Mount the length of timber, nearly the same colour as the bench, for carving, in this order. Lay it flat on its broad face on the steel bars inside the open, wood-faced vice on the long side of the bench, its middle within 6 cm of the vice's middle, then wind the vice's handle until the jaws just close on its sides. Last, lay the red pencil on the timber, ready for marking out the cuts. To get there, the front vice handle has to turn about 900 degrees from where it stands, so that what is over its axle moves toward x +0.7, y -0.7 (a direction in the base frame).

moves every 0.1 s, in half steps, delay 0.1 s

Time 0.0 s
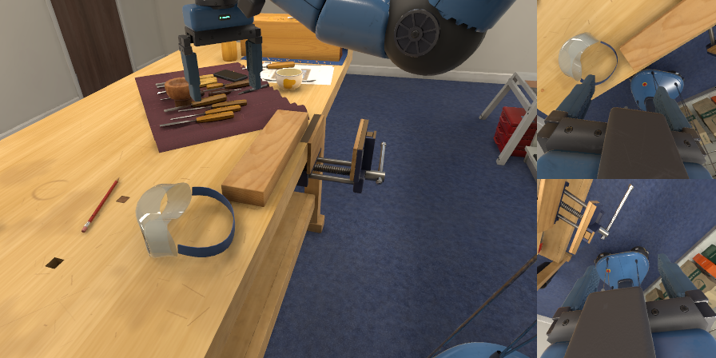C535 R592560469500600500589500546094e639516406 L481553391500600500589500546094e541520344

hold
L503500503500504500500
L506500510503510500500
L511498522506518500500
L517498533508528501500
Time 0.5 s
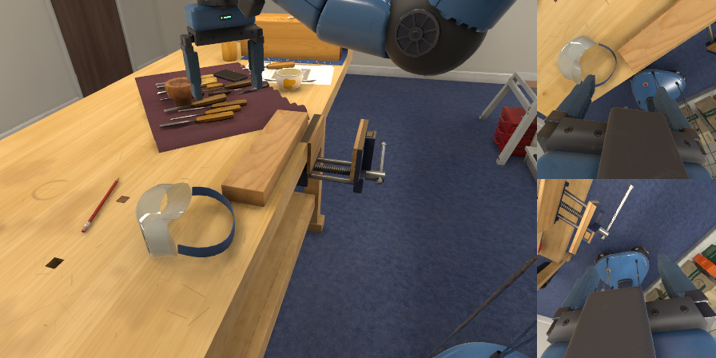C535 R592560469500600500589500546094e639516406 L482553394500600502592499539094e541520345

L519500539511534501500
L521500540511536501500
L521500540510536499500
L521498540510536499500
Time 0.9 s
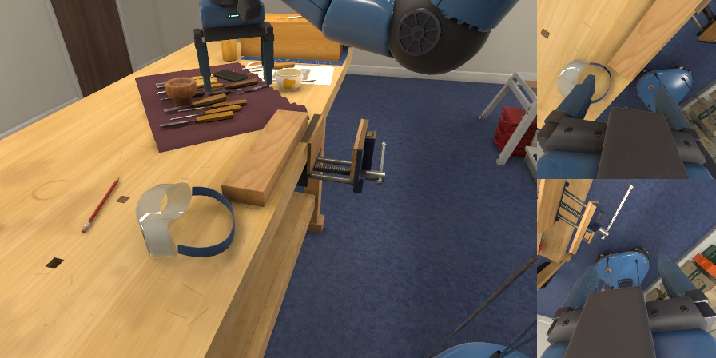C535 R592560469500600500589500546094e639516406 L486553402501600510599498513094e542520346

L519498539511536501500
L521498540511536501500
L521498540511534501500
L521498540511534501500
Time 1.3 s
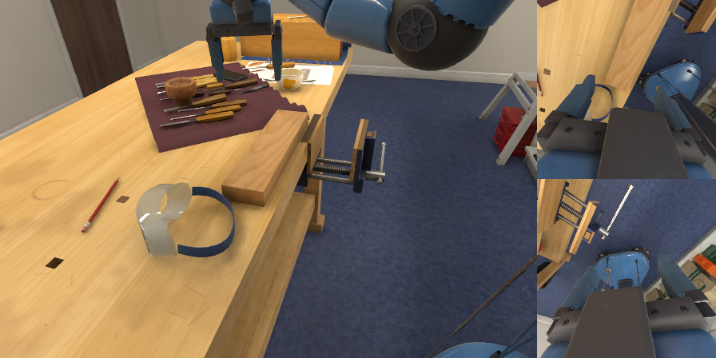C535 R592560469500600500589500546094e639516406 L491553411504598517599499486094e543520348

L517500533508530501500
L511500522506520500500
L507500512504510499500
L504500505502504499500
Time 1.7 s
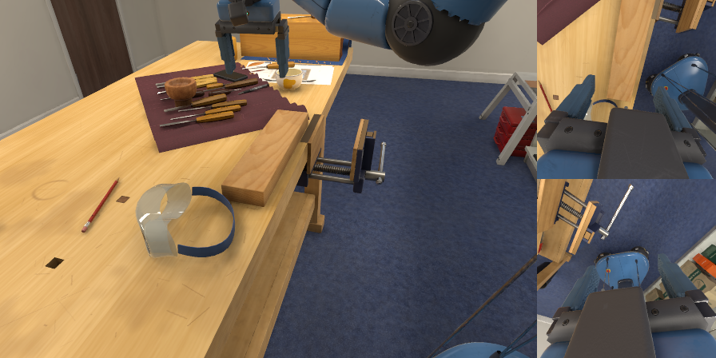C535 R592560470500600500589500546094e639516406 L493553417507597521595500469094e543519349

hold
hold
hold
R500506500e500508500 L502506499e502508499
R500518500e500520500 L502518499e502520499
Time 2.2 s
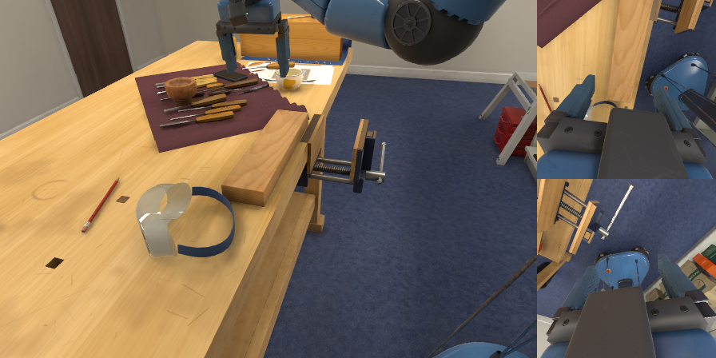C535 R592561470500600500589500546094e639517406 L493554417507597521595500469094e543520349

R502530499e500532500 L500530500e502534499
R500540500e502540499 L500540500e502540499
R500550500e502542499 L500550500e503544497
R500550500e502542499 L500550500e503542497
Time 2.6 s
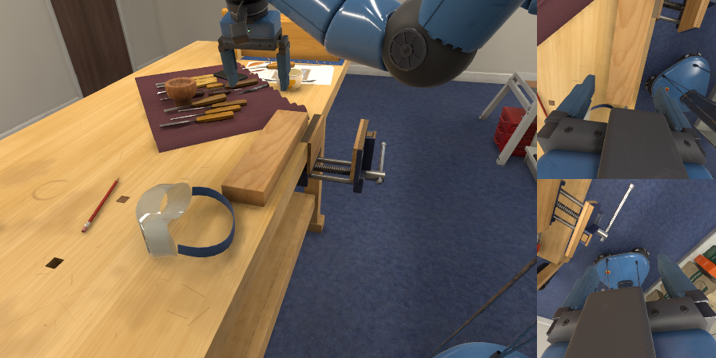C535 R592570469500600500589500546094e639525406 L494563417507597521595500469094e543528349

R500544500e500542500 L500544500e502542499
R500542500e500542500 L500542500e502542499
R502542499e500542500 L500542500e502542499
R502538499e500542500 L499538498e500542500
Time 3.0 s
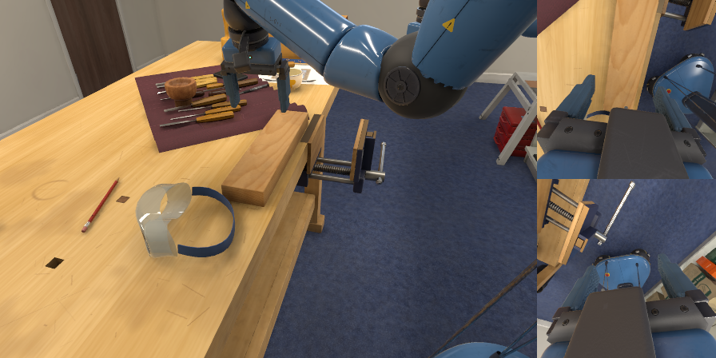C535 R592580469500600500589500546094e639534406 L494573417507597521595500469094e543537349

R500540500e500542500 L499540498e500542500
R500542500e500542500 L500540500e502542499
R500540500e500540500 L500540500e502542499
R500540500e500540500 L500540500e502542499
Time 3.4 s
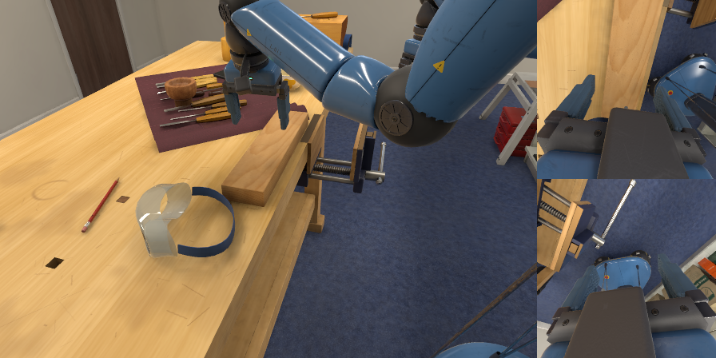C535 R592589469500600500589500546094e639543406 L493582417507597521595500469094e543546349

R500540500e500540500 L500540500e502542499
R500538500e500542500 L502538499e502542499
R500538500e500542500 L502538499e500542500
R500534500e500542500 L500534500e500542500
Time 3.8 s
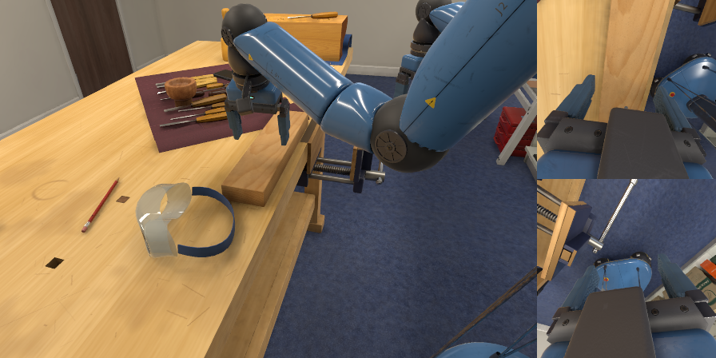C535 R592598470500600500589500546094e639552406 L494591417507597521595500469094e543555349

R502524499e498538501 L500524500e498536501
R500512500e500520500 L500512500e498520501
R500502500
hold
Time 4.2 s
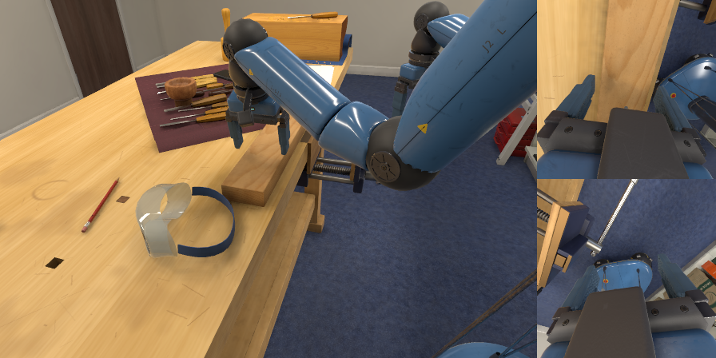C535 R592601470500600500589500546094e639557406 L493594417507597521595500469094e542560350

hold
hold
L500514500
L500528500
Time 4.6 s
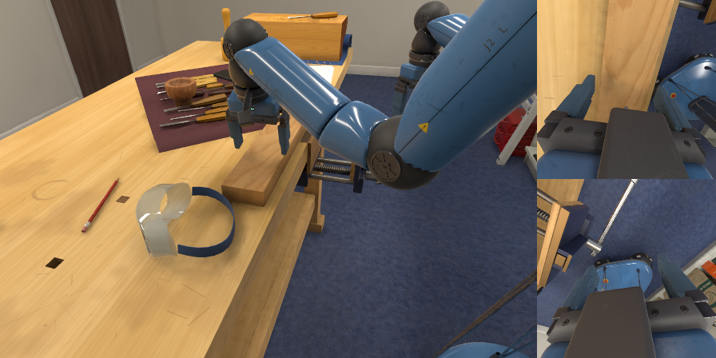C535 R592601470500600500589500546094e639557406 L493595417507597521595500469094e543560349

L500534500
L500534500
L500530500
L500526500
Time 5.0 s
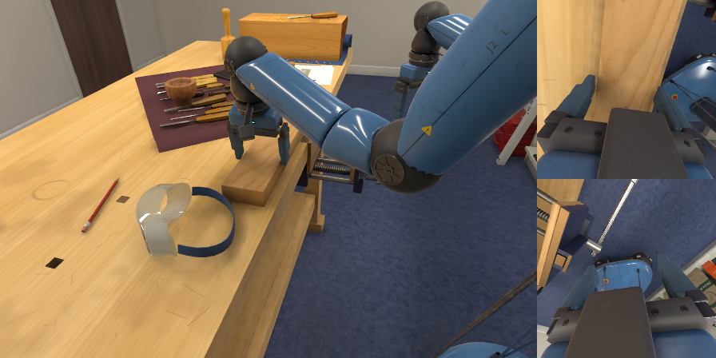C535 R592601469500600500589500546094e639557406 L493602417507598521595500469094e544561348

L500516500
hold
hold
L502498499501500502460
L502498499500500500460
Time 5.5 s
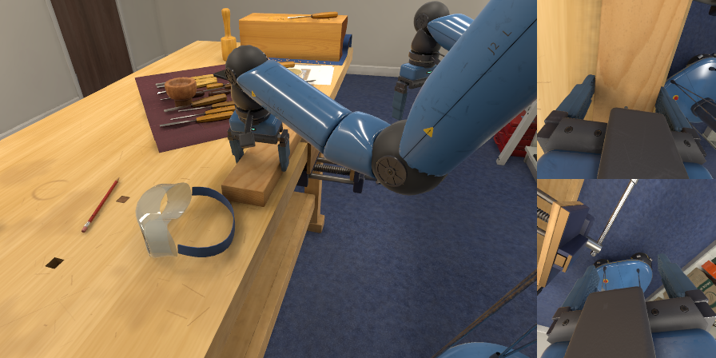C535 R592601470500600500589500546094e639557406 L493604417507597521595500469094e544561348

L500500500500500500460
L500500500500500500460
L500500500500500500490
L500500500500500500490
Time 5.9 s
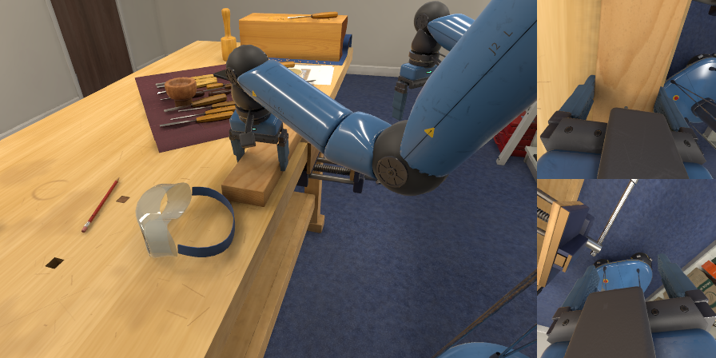C535 R592601470500600500589500546094e639557406 L493604417507597521595500469089e544561348

L500498500500500500490
L500490500
L500480500
L500462503
L501452502
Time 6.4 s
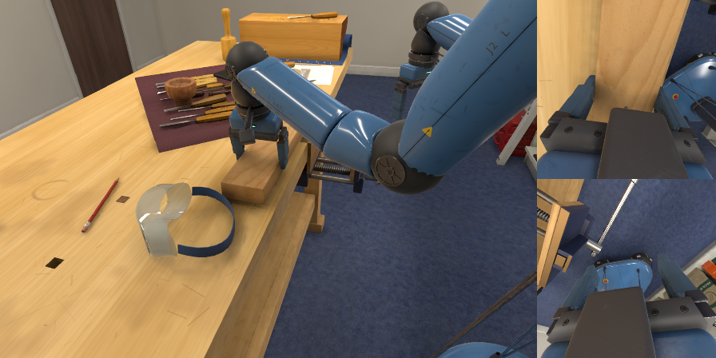C535 R592601470500600500589500546094e639557406 L493601417507598520595500469089e544561349

L502454499503500500500
L500468497
L500484500
hold
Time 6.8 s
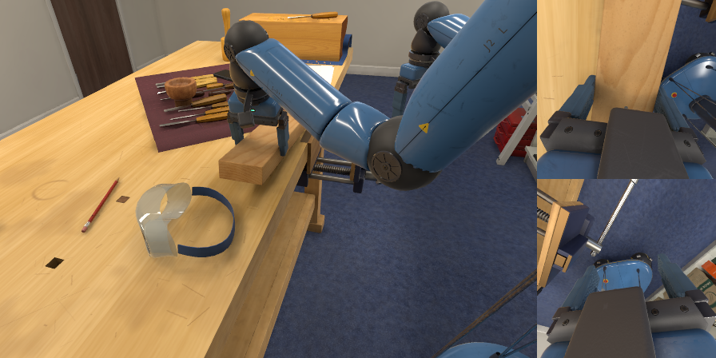C535 R592601470500600500589500546094e639557406 L493595417506598520595500469089e543560350

hold
L502494499504500499500
hold
hold
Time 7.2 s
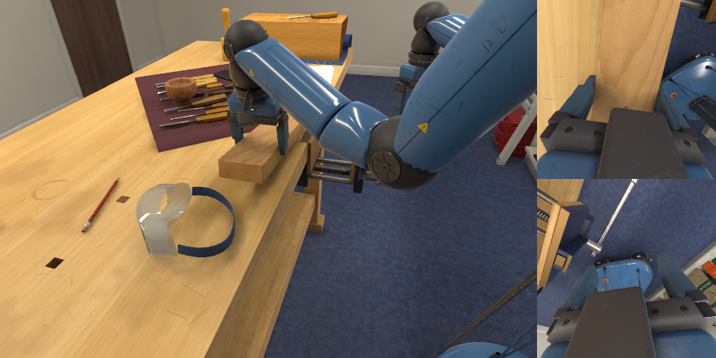C535 R592601470500600500589500546094e639557406 L493594417507598521595500469089e543560349

L500496500
hold
L500502500
L502510499
L500524497
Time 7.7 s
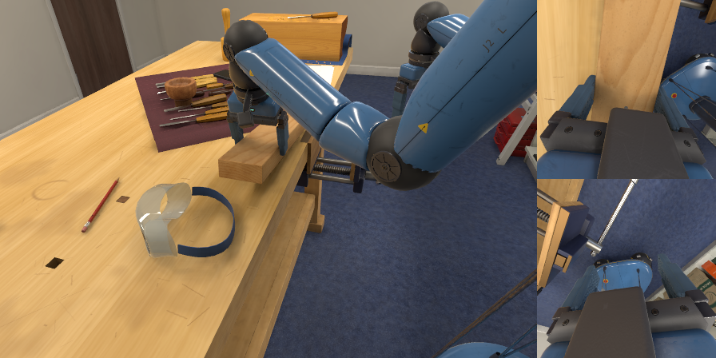C535 R592601470500600500589500546094e639557406 L493595417507597522595500469089e543560349

L500538497
L500538500
L500528500
L502516499497500500510
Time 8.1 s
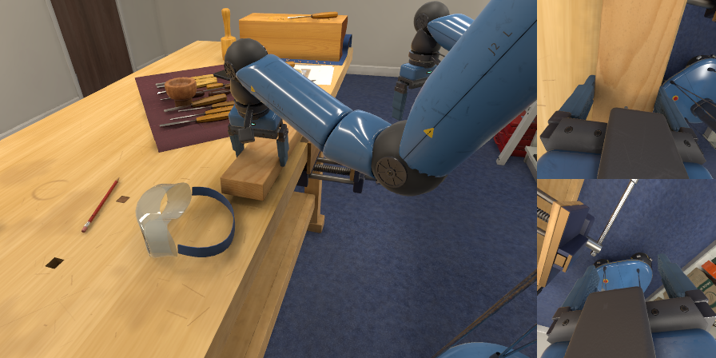C535 R592601470500600500589500546094e639557406 L493603417507597523595500469089e544561347

hold
hold
hold
hold
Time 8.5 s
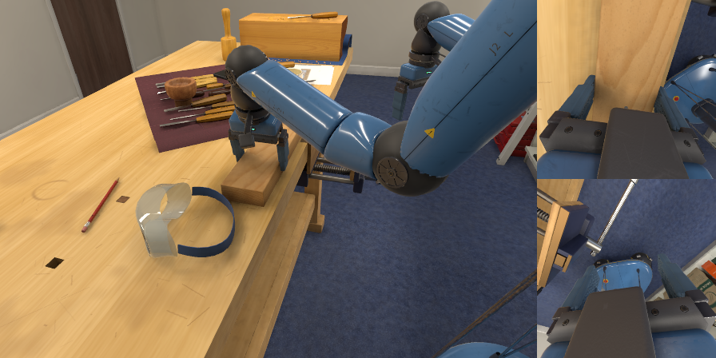C535 R592601469500600500589500546094e639557406 L493604417507597522595500469094e544561348

L500500500
L502500506
L504498515
L510498528
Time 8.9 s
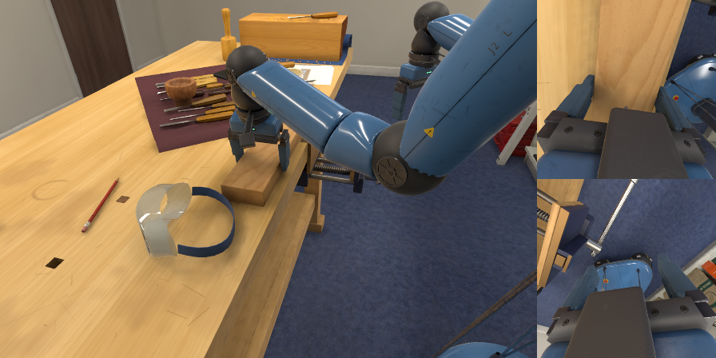C535 R592601469500600500589500546094e639557406 L494604418507597521595500469094e544561349

L515500540
L515500542
L513498534
L507498520
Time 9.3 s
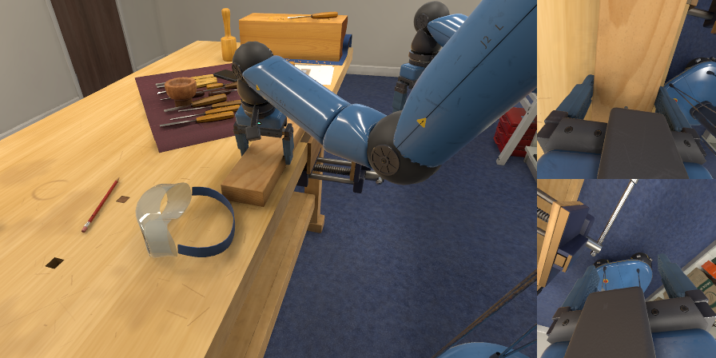C535 R592601470500600500589500546094e639557406 L496605425507597521595500469094e543559352

hold
hold
L499498498500500500460
L500498500500500500460
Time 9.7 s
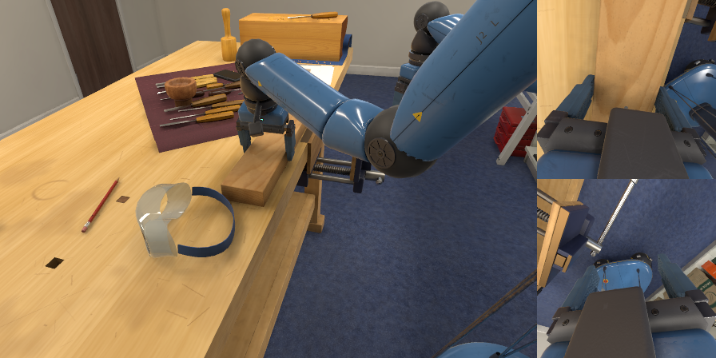C535 R592601469500600500589500546094e639557406 L497604428507597521595500469094e543558354

L500500500500500500460
hold
L502500499500500500490
L502500499500500500490
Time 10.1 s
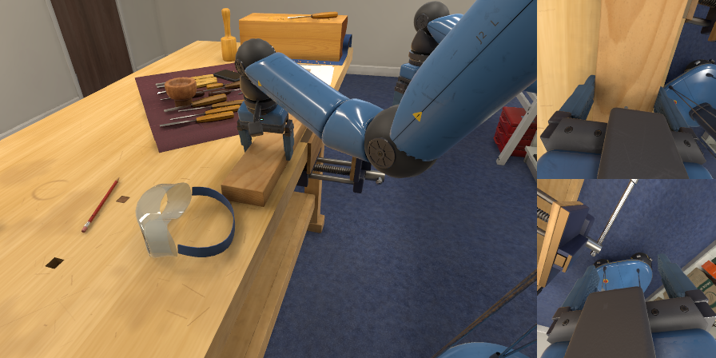C535 R592601470500600500589500546094e639557406 L497604428507597521595500469089e543558354

L502498499500500500490
L502490499
L500480500
L498462501
L500450500
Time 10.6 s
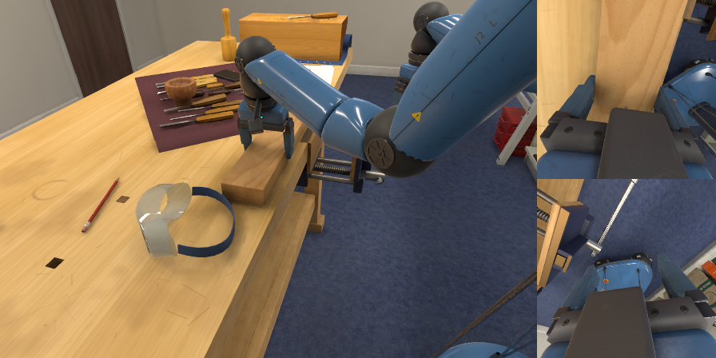C535 R592601470500600500589500546094e639557406 L497601428507598521595500469089e543558355

L500454500
L500466500
L500480500
hold
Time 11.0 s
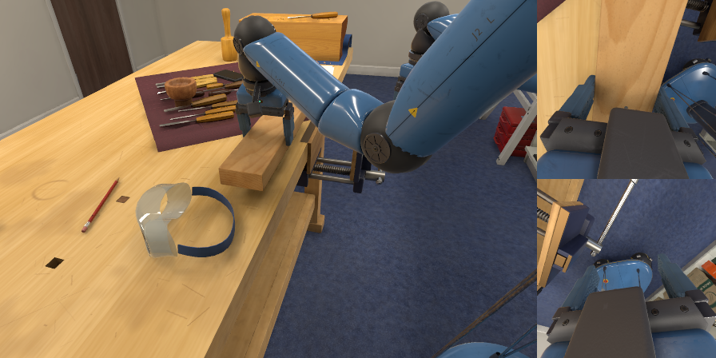C535 R592601470500600500589500546094e639557406 L497594428507598521595500469089e542557356

L502496499
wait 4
L502494499
L502494499503500500500
hold
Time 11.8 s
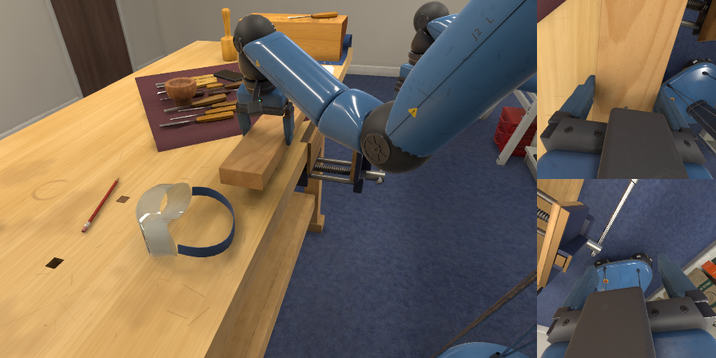C535 R592601470500600500589500546094e639557406 L497594428507598521595500469089e542557355

hold
R496498498501496502460 L513494500
R489498499501492502460 L528494502
R479496497501484502460 L550494507502500499500
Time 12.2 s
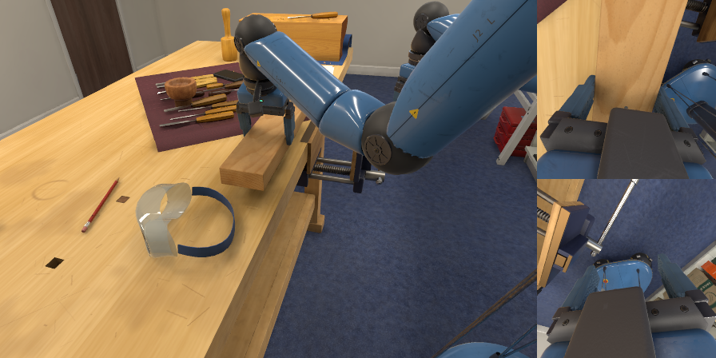C535 R591601470500600500588500547094e639557406 L499594428507597521595500469089e544558355

R472496498503478503460 L571494511504500499500
R466496497504474505460 L586496512504500499500
R465494495504472505460 L591496512504500499500
R465494495504470505460 L592494514
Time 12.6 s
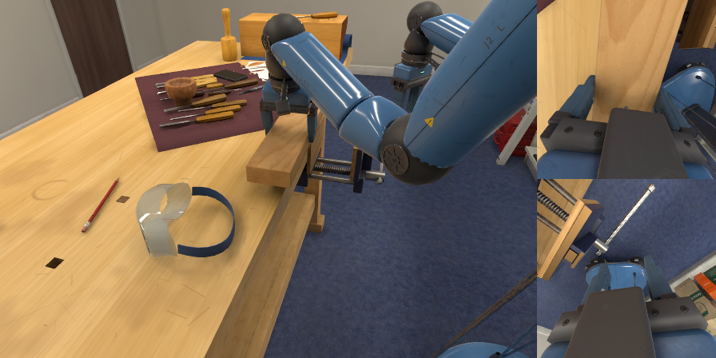C535 R586601469498600502580501560054e637556407 L512594430507597523595500470089e550561352

R463494497504470505460 L590498514503500497500
R462494498504472505470 L575508518
R462496498504472505500 L556518523503502497500
R461496497504470505500 L533530524
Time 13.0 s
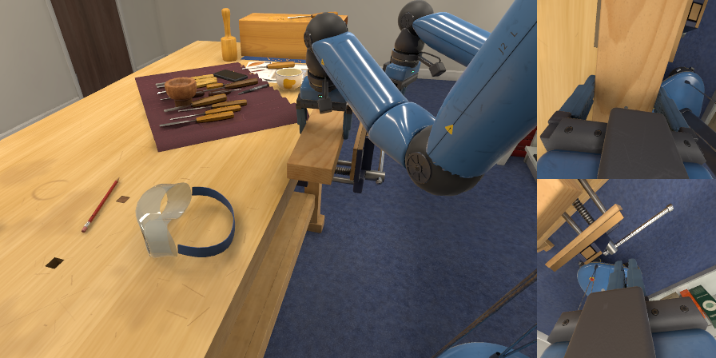C535 R577599468493600504563501578000e633554407 L532596435507597524595500470089e558563350

R458496496504472505500 L515538521
R451498497504472505500 L506546513
R444502495503474503500 L501554504
R438504497503478503500 L500558500
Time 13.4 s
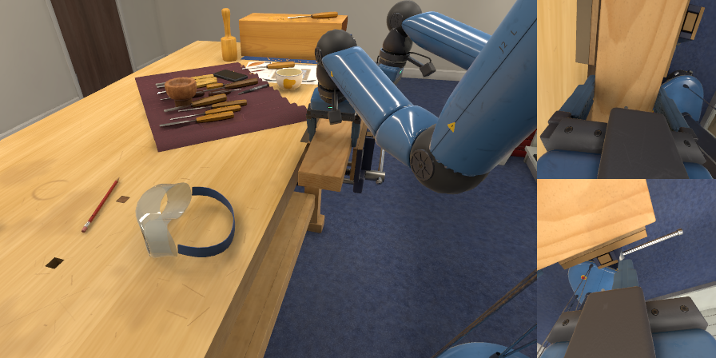C535 R566599468489599504544501590000e627551409 L536606439508597525595500469089e559563350

R435508497503484503500 L500554500
R435512500503488503500 L500542500
R438514500501488502500 L500526500
R452524501501492502500 L502510499
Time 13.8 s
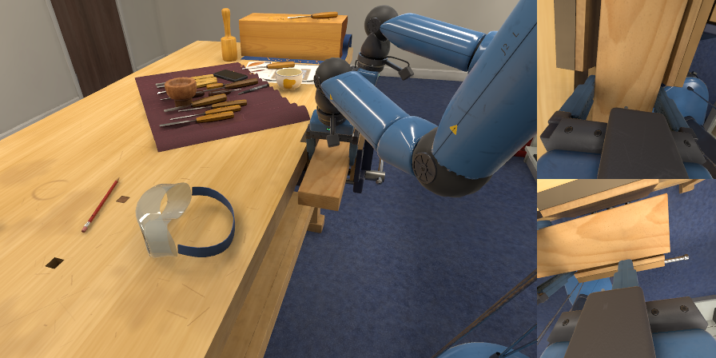C535 R552602467487599504533500594000e618543412 L536618439508597525595500469089e559564350

R467534501
R481532503
R490524503
R496512501
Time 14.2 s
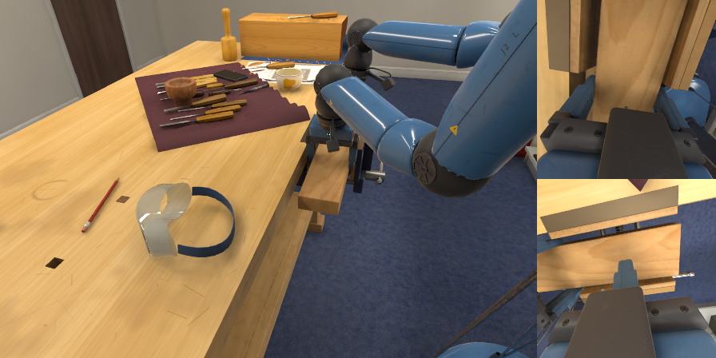C535 R545609468487599504531500595000e613537415 L536619439508597525595500469089e559564350

hold
hold
hold
hold
hold
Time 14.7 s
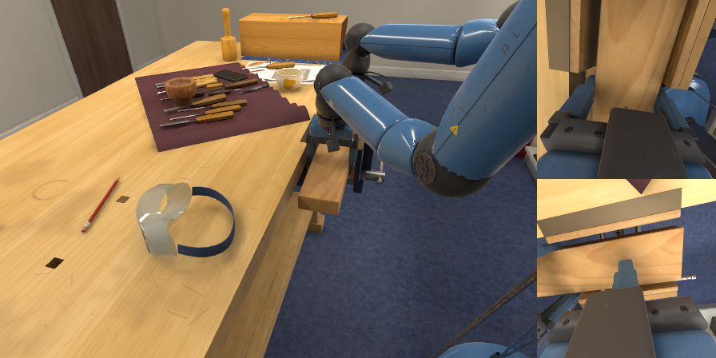C535 R545610468487599504531500595000e613536415 L536619439508597525595500469089e559564350

R502498499
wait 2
R502502499 L499500498
R502514499e500518500 L499512498e500518497
R500532500e500536500 L500530500e500536497
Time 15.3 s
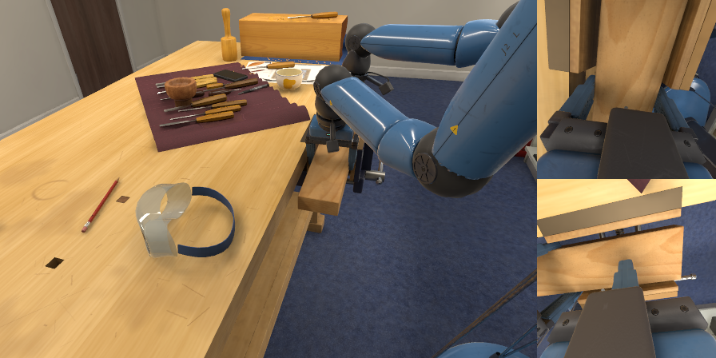C535 R545611468487599504531500595000e613538415 L536621439508596525595500469089e559565350

R500546500e500544500 L502542499e502546499
R500550500e498540501 L500546500e502544499
R502546499e498540501 L500542500e500542497
R502538499e500540500 L502534499e502542499
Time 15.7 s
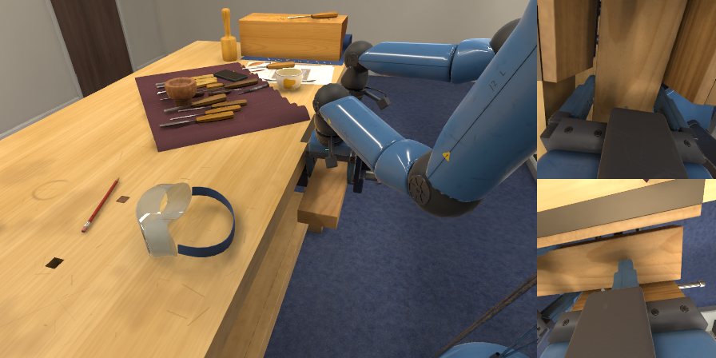C535 R545622468487599504531500595000e613547415 L536631439508597525595500469089e559575350

R502526499e502544499 L502522499503500500500e502540499
Re502528499 Le502524499
hold
hold
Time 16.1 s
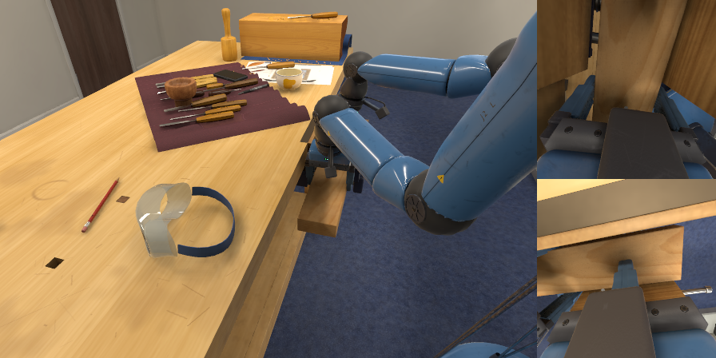C535 R545625468487599504531500595000e613553415 L536635439508596525595500469089e559580349

hold
hold
R499508498
R499518498
